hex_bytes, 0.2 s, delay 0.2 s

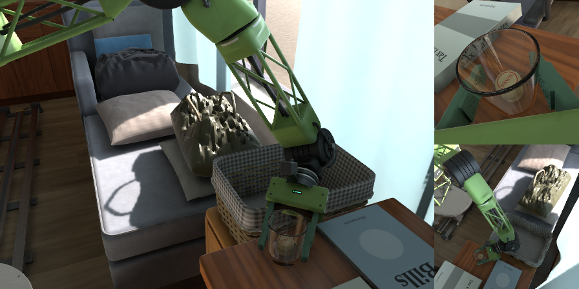R 112 484 458, -36 34 -87, -93 0 38, 66. Camera 777, 0 50 87, 100 1 0

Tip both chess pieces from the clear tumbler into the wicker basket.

8F980379B8008008007A0
